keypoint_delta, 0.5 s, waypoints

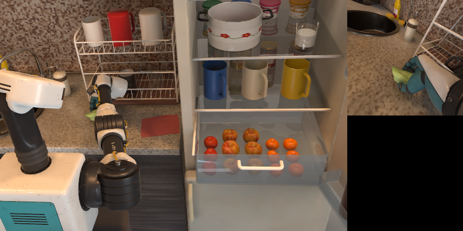R -411 932 1284, -34 93 -12, -51 -8 86, 39, tips 15 19 124, 21 73 125, 4 73 125, -12 68 122, -28 69 109. Camera 963, -4 60 80, 100 7 0

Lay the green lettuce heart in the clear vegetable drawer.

R528449496491502523507501498t501514498i500491498m500494499r500498500l500499500
